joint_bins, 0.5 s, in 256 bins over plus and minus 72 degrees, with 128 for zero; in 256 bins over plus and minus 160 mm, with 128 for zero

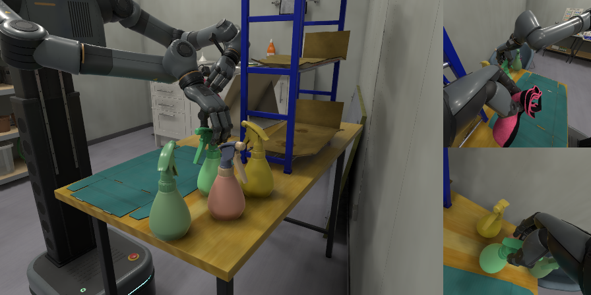R joints 62 15 -73 70 28 -71 82, 660 66 168, -1 0 -100, 99 -11 -1, 41, tips 17 17 124, 26 75 125, 6 75 125, -15 75 121. L joints 9 63 -7 105 111 -75 -11, 470 257 249, -43 -48 -77, -75 66 1, 6, tips 12 -27 123, 24 -48 124, 6 -50 126, -12 -46 120. Torso joints 729. Base. Camera 1148 -535 413, -58 75 -34, 79 61 -1

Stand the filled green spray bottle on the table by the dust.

131 131 134 136 131 119 125 107 128 128 128 128 128 128 128 128 128 128 128 128 128 128 128 128 128 128 128 0 128 128 128 128 128 128 128 128 128 128 128 128 128 128 128 128
